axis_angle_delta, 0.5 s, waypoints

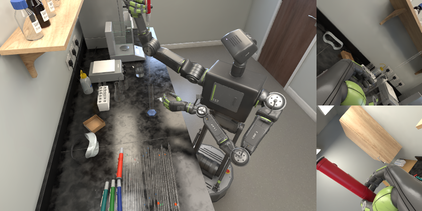R 223 -427 693, 0 100 -3, 100 0 2, 23, tips 15 30 124, 23 67 125, 6 67 125, -10 43 56, -22 41 51. L 220 -300 230, -44 -90 -1, -90 44 0, 22, tips 15 -28 125, 21 -65 126, 4 -66 126, -12 -66 122, -28 -68 109. Camera 938 150 989, -57 -42 -71, -59 81 0

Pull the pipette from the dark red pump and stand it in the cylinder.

right position: 0.2 0.9 -18.7; rotation: -0.25 0.84 -0.48 0.6; gripper: 0.8; thumb: 0.2 1.6 -0.5; index: -0.1 -0.9 -0.2; middle: 0.0 -0.8 -0.3; ring: 0.0 0.0 0.0; little: 0.0 0.0 0.0
left position: 7.7 -6.9 10.0; rotation: -0.01 0.02 -1.00 6.2; gripper: 2.2; thumb: 0.0 0.0 0.0; index: 0.0 0.0 0.0; middle: 0.0 0.0 0.0; ring: 0.0 0.1 0.0; little: 0.0 0.1 0.0
